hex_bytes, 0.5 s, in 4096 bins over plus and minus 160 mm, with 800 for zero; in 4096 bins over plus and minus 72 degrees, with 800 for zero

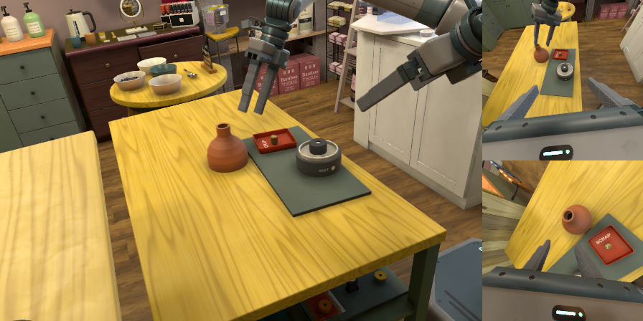R -18 394 931, -40 88 -26, 53 45 72, 63. L 248 285 677, -38 67 64, 86 0 51, 128. Camera 568, -6 51 86, 99 12 0

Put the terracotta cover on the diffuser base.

AAC7FA95C8BE89128882C800800800800800800000
